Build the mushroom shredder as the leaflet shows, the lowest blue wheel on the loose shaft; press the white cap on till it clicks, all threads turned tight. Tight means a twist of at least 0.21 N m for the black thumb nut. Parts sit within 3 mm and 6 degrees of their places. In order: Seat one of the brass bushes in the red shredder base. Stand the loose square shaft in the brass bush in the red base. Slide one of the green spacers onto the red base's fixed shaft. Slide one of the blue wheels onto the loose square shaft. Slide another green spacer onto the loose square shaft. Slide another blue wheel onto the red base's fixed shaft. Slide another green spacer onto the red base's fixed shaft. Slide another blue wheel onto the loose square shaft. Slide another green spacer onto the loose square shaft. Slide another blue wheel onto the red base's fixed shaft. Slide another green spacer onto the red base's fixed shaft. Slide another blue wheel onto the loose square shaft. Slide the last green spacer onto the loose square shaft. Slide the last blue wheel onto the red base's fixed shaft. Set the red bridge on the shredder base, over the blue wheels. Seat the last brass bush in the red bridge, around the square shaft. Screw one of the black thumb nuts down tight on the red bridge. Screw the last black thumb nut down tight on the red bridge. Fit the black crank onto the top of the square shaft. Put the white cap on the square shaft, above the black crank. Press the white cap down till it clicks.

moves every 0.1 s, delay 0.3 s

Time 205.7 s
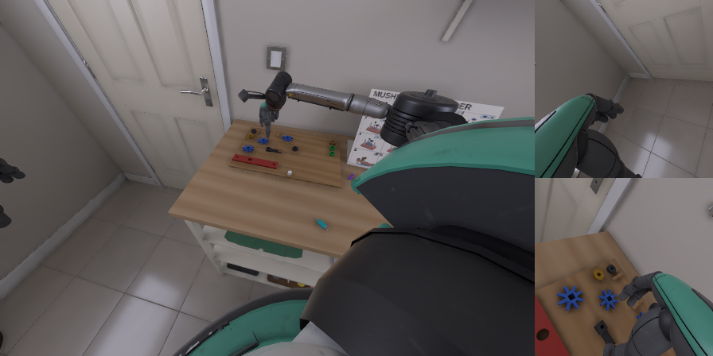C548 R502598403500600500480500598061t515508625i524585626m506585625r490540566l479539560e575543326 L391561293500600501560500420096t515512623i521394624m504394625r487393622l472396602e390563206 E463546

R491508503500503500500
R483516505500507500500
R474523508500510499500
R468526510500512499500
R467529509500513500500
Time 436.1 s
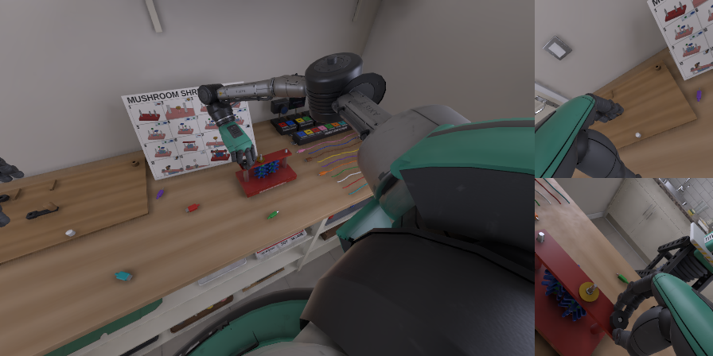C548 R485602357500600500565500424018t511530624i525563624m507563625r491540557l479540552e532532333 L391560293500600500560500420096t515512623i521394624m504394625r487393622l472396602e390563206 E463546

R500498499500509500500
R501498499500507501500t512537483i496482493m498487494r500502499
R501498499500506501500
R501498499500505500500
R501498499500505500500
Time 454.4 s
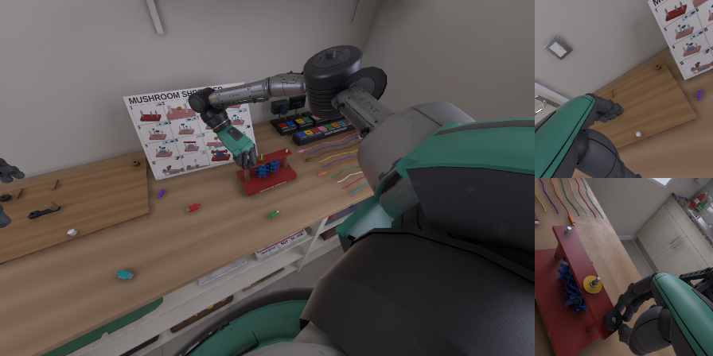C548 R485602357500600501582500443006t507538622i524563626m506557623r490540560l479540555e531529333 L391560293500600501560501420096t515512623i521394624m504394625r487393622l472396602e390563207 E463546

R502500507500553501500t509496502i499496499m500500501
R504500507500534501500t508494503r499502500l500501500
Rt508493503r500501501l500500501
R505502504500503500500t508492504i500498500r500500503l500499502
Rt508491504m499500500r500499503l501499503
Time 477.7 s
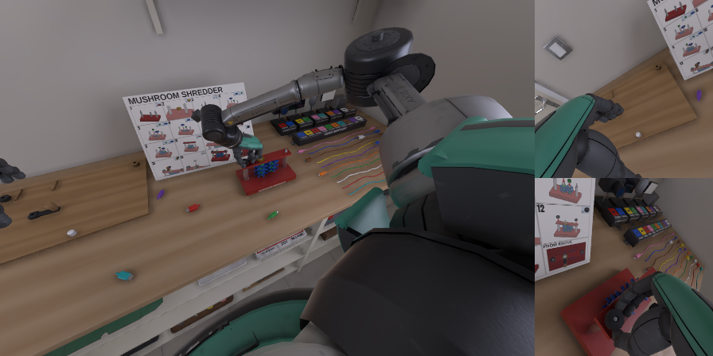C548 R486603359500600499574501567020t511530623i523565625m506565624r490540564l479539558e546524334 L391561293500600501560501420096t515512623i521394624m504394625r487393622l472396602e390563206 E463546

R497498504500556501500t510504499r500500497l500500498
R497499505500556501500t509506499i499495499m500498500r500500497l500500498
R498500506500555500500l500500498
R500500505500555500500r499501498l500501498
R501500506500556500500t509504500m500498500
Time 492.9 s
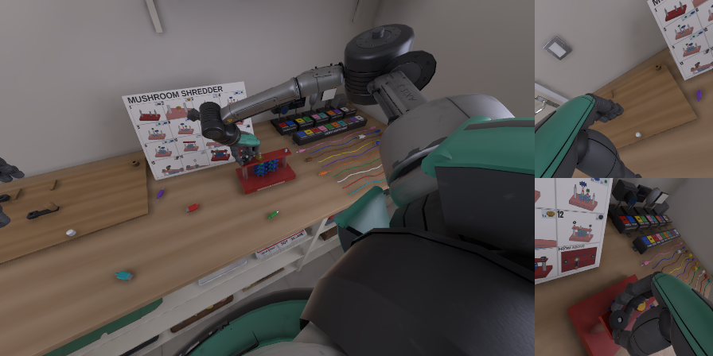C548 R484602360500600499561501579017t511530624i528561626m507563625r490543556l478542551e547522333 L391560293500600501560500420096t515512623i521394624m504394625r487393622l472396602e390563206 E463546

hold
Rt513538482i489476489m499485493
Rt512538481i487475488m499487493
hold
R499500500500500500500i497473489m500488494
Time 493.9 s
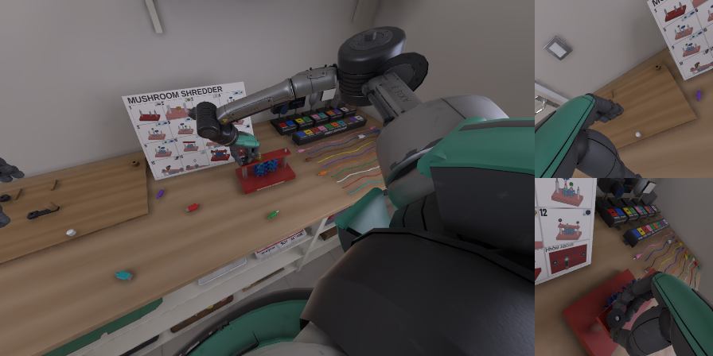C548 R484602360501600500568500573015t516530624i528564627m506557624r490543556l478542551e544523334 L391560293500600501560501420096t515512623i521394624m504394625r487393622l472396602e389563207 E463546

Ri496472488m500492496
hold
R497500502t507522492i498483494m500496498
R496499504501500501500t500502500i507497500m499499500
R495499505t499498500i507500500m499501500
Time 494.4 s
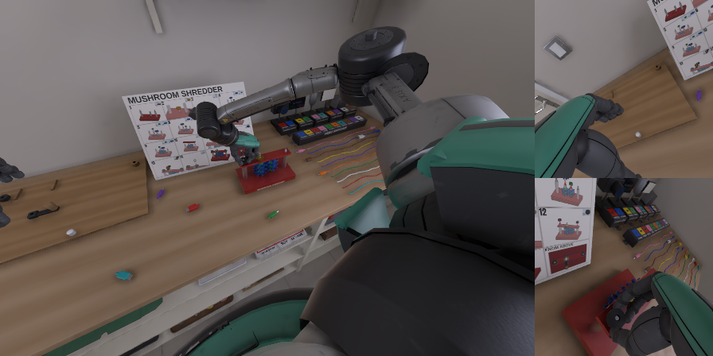C548 R484602360500600499568500573015t516530624i524564627m505556623r490543556l478542551e545523334 L391560293500600501560501420096t515512623i521394624m504394625r487393622l472396602e389563207 E463546

R494499506501498501500t499498500i502500500m500503501
R494499505501495501500t501499500i501501500m500503500
R495499504500490501500t501498500i501502500m500502500
R496498503500486501500t501494500i500506499m501508500r500499502l500499501
R496499503501484501500t500490499i499508498m501514500r500498506l501498505
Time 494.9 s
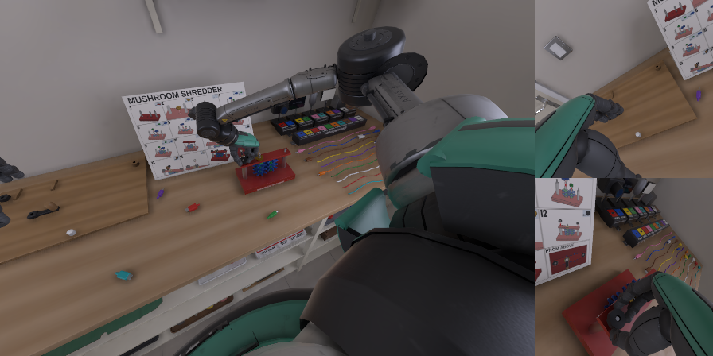C548 R484602361500600500568500574020t515527624i525566627m504558624r490543556l478542551e544523334 L391560293500600501560501420096t515512623i521394624m504394625r487393622l472396602e389563207 E463546

R497500502501487500500t500494500i498506499m502514500r500499504l500499503
R499499500500493500500t499498500m502507501r500497504l501499505
R500499500500498500500i499500500m501500501r500498504l500499504
Rt500501500
R501500500t500501500
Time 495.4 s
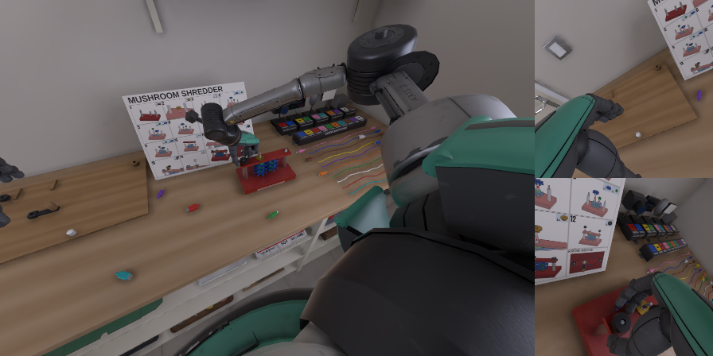C548 R482602361499600500550500587040t515519624i525574625m505574624r490541560l478540555e549522333 L391560293500600501560500420096t515512623i521394624m504394625r487393622l472396602e390563206 E463546

Rr500501502l501500501
hold
hold
R501500500
hold
hold
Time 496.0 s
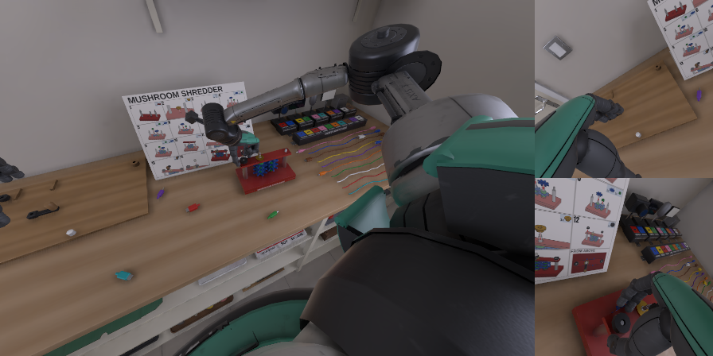C548 R482602361499600500548500587039t515520624i524574625m506574625r490540566l479539559e549522333 L391560293500600501560501420096t515512623i521394624m504394625r487393622l472396602e390563206 E463546

hold
R501500498t500505500i500495500m500495500
R502500497
Ri500495500m500495500
R501499499t500504500i500495500m500495500
Rt500504500i500495500m500495500
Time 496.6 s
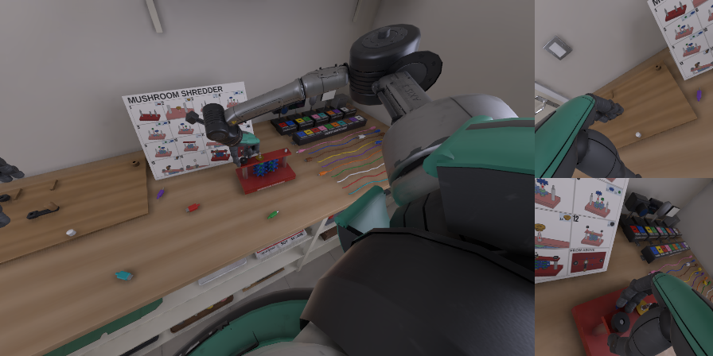C548 R483602361499600500548500588034t515522624i524571625m506571625r490540566l479539559e550522333 L391560293500600501560501420096t515512623i521394624m504394625r487393622l472396602e390563206 E463546

R500500500t500504500i500495500m500495500
Rt500504500i500495500m500495500
Rt501509498i499496499m500496498
Rt503527490i498488496m499488494r500500498l500500498
R500500499499502499500t505542478i497480491m499480489r500500497
R500500500499505499500t506545475i497477490m499478488r500500497l501500497
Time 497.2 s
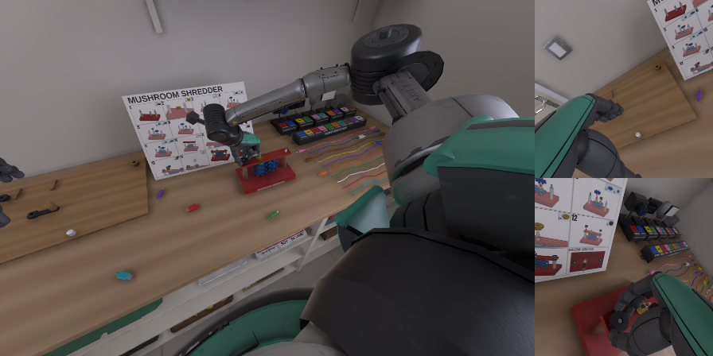C548 R483602361499600500548500587022t515527625i524564626m506564626r490540566l479539559e550522333 L391560293500600501560501420096t515512623i521394624m504394625r487393622l472396602e390563206 E463546

R500499500500506500500t506545475i496475489m499477488r500500497
R500499500500505501500i495476490r500500497l501500498
R500499501500505500500m500477488r500500497l500500498
R500499500500506500500r500500497l500500498
R500499500500506500500
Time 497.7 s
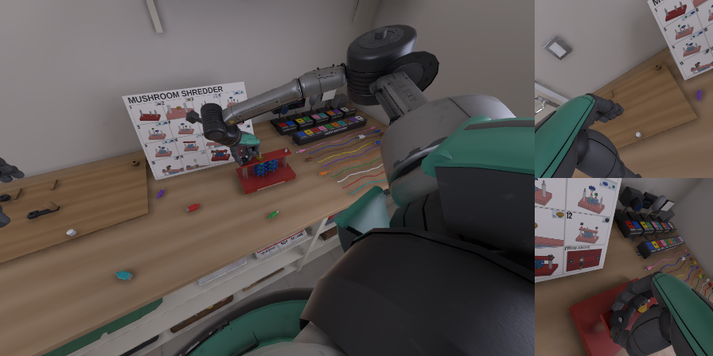C548 R483602361500600500554500584016t515531624i528562625m505563625r490540562l479539556e548522333 L391560293500600501560501420096t515512623i521394624m504394625r487393622l472396602e390563206 E463546

R500499501500506500500i492476489m503481490r500501498l500501498
R500499501500505500500
R500499501500505501500
R498499502500505501500t507544475i489476489r499501499l500501499
R497499502500505500500
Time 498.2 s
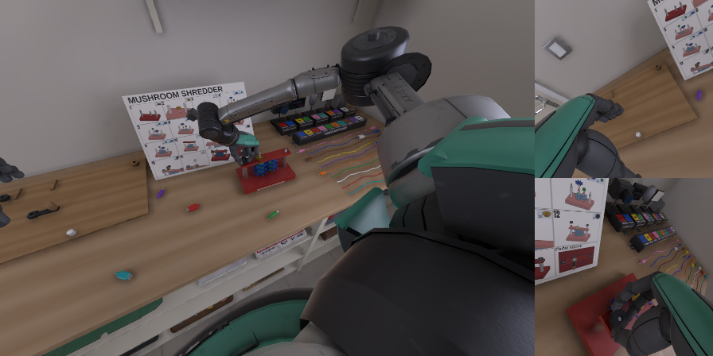C548 R484602360500600500563500578015t514531624i530561625m505560624r491540558l479540553e546523334 L391560293500600501560501420096t515512623i521394624m504394625r487393622l472396602e390563207 E463546

R497499502500505500500t507545474i488476488m497481490r500501499l500501499
R497499502500505501500
R498499502501505501500
R498499502500505500500t510544475i491474488r499501499
R498499501500505500500
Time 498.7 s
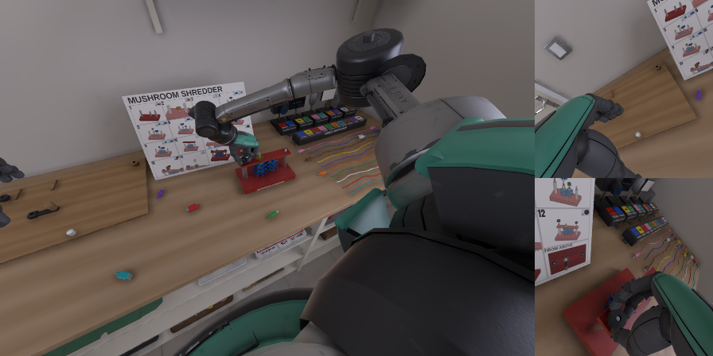C548 R484602360500600499571500571015t514531624i530562625m508562624r490542557l478541552e544524334 L391560293500600501560501420096t515512623i521394624m504394625r487393622l472396602e389563207 E463546

R498499501500505501500t512545474i492473487
R498500502500506501500
R497500502500505500500
R497499502500503500500
hold
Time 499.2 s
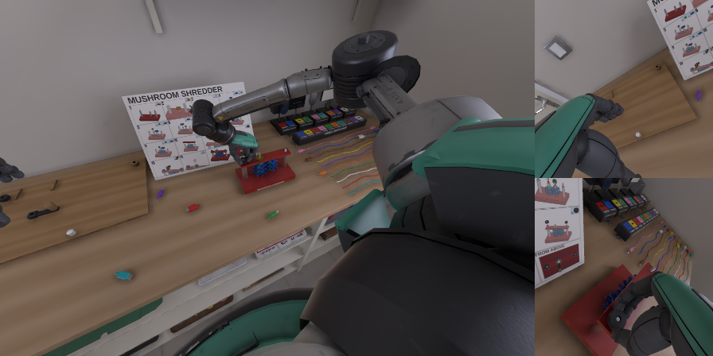C548 R484602361500600500577500563017t513531624i526563625m509561624r490542556l478542551e542524334 L391560293500600501560501420096t515512623i521394624m504394625r487393622l472396602e389563207 E463546

Rt513545474r500501500
hold
hold
R497499502500503501500t514545473i493472486
R497499502500506501500
R497499502500507500500
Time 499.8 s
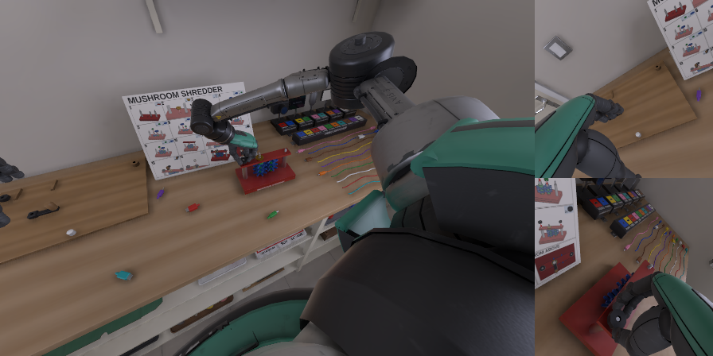C548 R484602361500600499580500560016t513531624i527563625m509561624r490543556l478542551e541525334 L391560293500600501560501420096t515512623i521394624m504394625r487393622l472396602e389563207 E463546

R497499501500506500500
R498499501500505501500t516546473i496472487
R498499501500504501500
R498499501500503501500
R499500501500499500500t517546472i499473487
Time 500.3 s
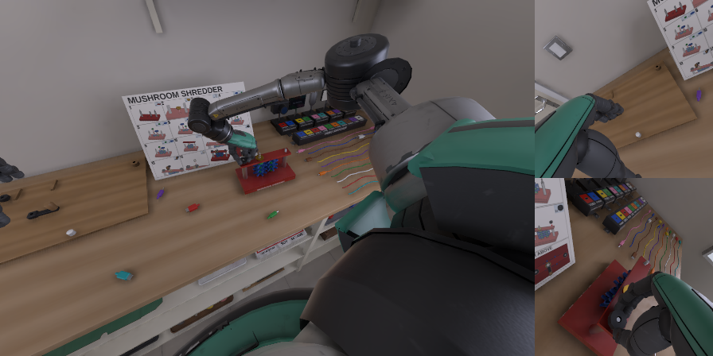C548 R484602361500600500585500552017t511531623i524563625m509562624r490543556l478542551e539525334 L391560293500600501560501420096t515512623i521394624m504394625r487393622l472396602e389563206 E463546

hold
hold
hold
hold
R498500502500502501500
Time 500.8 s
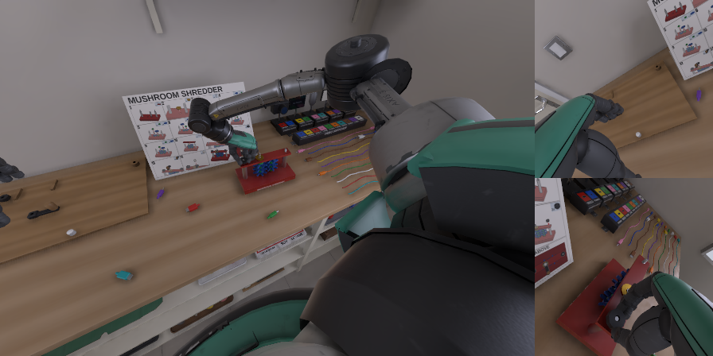C548 R484602360501600499586500552016t514531624i520564625m509560624r490543556l478542551e540526334 L391560293500600501560501420096t515512623i521394624m504394625r487393622l472396602e389563207 E463546

R498500502500503500500
R498500502500504500500
R498500503501504500500
R498499503
hold
R498499503500501501500
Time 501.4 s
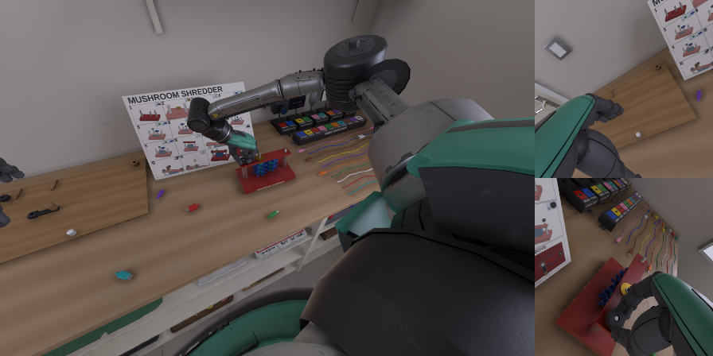C548 R484602360501600499587500549016t514531624i520564625m509559624r490543556l478542551e539526334 L391560293500600501560501420096t515512623i521394624m504394625r487393622l472396602e389563207 E463546

hold
Rt513535483i500479492m497487494
Rt505513496i500492498m499496498
R498498504t500499500i499500500m501501500
R498496504t500499500i499501500m501503501
R498494503t500499500i499501500m501503500
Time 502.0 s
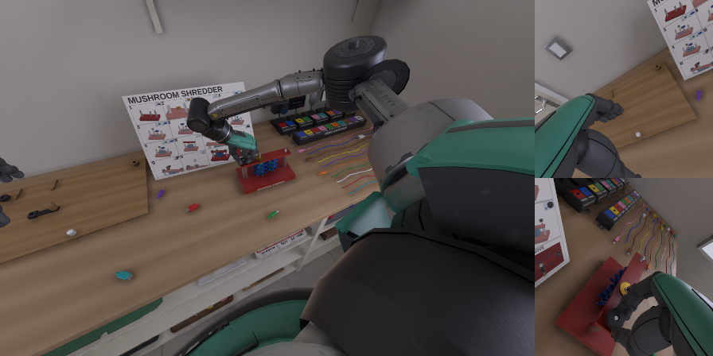C548 R484602360500600499588500548015t514531624i521565625m508558623r490543556l478542551e539526334 L391560293500600501560501420096t515512623i521394624m504394625r487393622l472396602e389563207 E463546

R498489503t501499500i499502500m501503500
R499484502t501494499i499505499m501506499r500499501l500499501
R500486500500500501500t501489500i501510500m500513500r500500503l500498504
R500489499t501491501i502509500m500512501r500498506l500499503
R501494499i502504500m499508501r500499503l501499505
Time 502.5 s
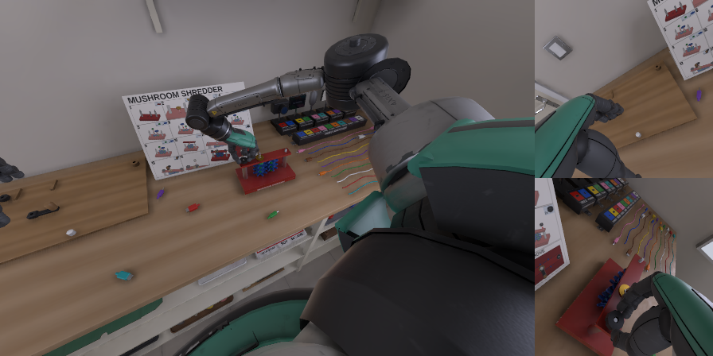C548 R484600360500600500588500547022t514528624i520567626m508562624r490543556l478542551e539525333 L391560293500600501560501420096t515512623i521394624m504394625r487393622l472396602e389563206 E463546

Ri502499500r500497504l501499504
Rr500498503l501499504
Rt500501500r500499503l500500502
Rl500500501
Rm499500501r500501502
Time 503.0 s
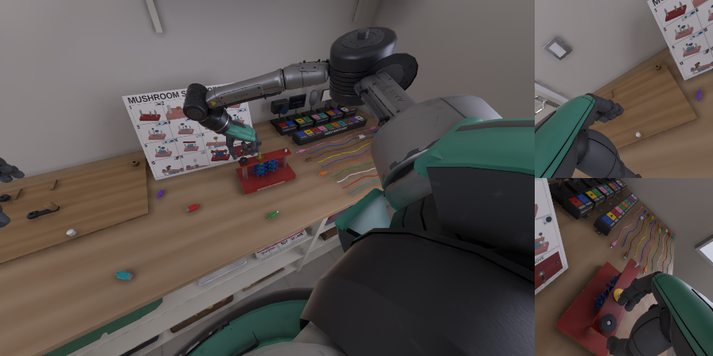C548 R484595360499600500588501547043t515518625i523576625m507575625r490541562l478539557e541523333 L391560293500600501560501420096t515512623i521394624m504394625r487393622l472396602e390563206 E463546

R499499500
hold
hold
hold
B500502503
B501510513
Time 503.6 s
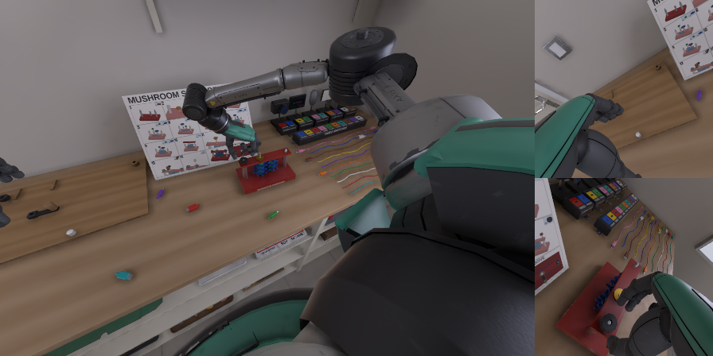C548 R484595361499600500588501547042t515518625i524575626m506575626r490540566l478539559e540523333 L391560293500600501560501420096t515512623i521394624m504394625r487393622l472396602e390563206 E463546

B501520528
B501530542
B500539554
B500546563
B500550569
B500552572
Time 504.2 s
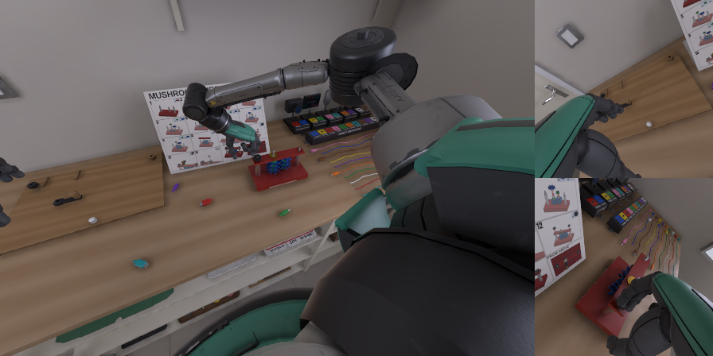C548 R483595360499600499588502547042t515518625i524575626m506575626r490540566l478539559e539523332 L391560293499600500560500420096t515512623i521394624m504394625r487393622l472396602e388563205 E463546

B500552572
B500549569
B500545563
B500538554
B501530542
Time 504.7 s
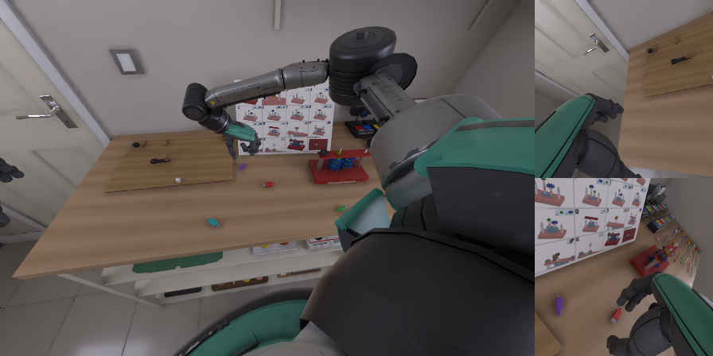C548 R484595360499600500588501547042t515518625i524575626m506575626r490540566l478539559e541523333 L391560293500600501560500420096t515512623i521394624m504394625r487393622l472396602e390563206 E463546

B501520528
B500510514
B502503507
B507503511
B514506521
